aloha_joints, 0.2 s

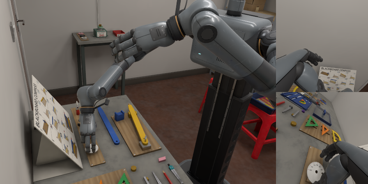R joints 40 40 -48 67 83 -47 -42, 644 -210 49, -1 0 -100, 57 82 -1, 70, tips 17 3 124, 28 90 125, 6 90 125, -13 41 66. L joints 63 46 -24 86 -97 67 -129, 612 1 558, -10 -76 -64, -99 12 2, 96, tips 17 13 122, 29 -106 124, 6 -107 125, -18 -107 121. Torso joints 754. Camera 1057 527 791, -59 -64 -49, -76 65 6
[1.091, 0.796, -0.414, 1.502, -1.690, 1.174, -2.246, 1.00, 0.017, 0.013, 0.122, 0.029, -0.106, 0.124, 0.006, -0.107, 0.125, -0.018, -0.107, 0.121, 0.694, 0.705, -0.830, 1.161, 1.446, -0.822, -0.727, 0.73, 0.017, 0.003, 0.124, 0.028, 0.090, 0.125, 0.006, 0.090, 0.125, -0.013, 0.041, 0.066, 0.754]

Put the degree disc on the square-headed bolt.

[1.091, 0.796, -0.414, 1.503, -1.690, 1.174, -2.245, 1.00, 0.017, 0.013, 0.122, 0.029, -0.106, 0.124, 0.006, -0.107, 0.125, -0.018, -0.107, 0.121, 0.693, 0.707, -0.831, 1.166, 1.443, -0.821, -0.722, 0.73, 0.017, 0.004, 0.124, 0.028, 0.090, 0.124, 0.006, 0.089, 0.125, -0.013, 0.041, 0.067, 0.754]
